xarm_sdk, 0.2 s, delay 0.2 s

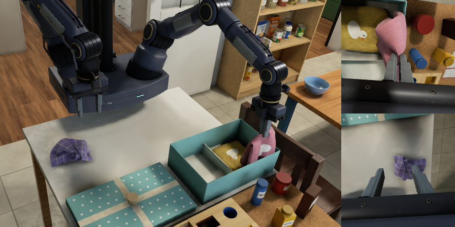R 382 -240 272, 0 0 -100, -1 -100 0, 50. L 663 282 209, 16 1 -99, 99 3 16, 3. Base. Camera 1258 -562 945, -66 48 -58, 53 84 10
right.set_servo_cartesian([382.3, -240.0, 272.0, -179.9, -0.2, -0.5])
right.set_gripper_position(384)
left.set_servo_cartesian([663.3, 282.1, 209.2, 171.0, -0.1, 92.0])
left.set_gripper_position(27)
base.move(0.0, 0.0, 0.0)

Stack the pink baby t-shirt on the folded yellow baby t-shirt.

right.set_servo_cartesian([382.4, -240.0, 272.0, -179.8, -0.2, -0.5])
left.set_servo_cartesian([665.5, 281.5, 188.1, 171.0, -0.1, 92.1])
left.set_gripper_position(22)
base.move(-0.3, 0.0, 0.0)
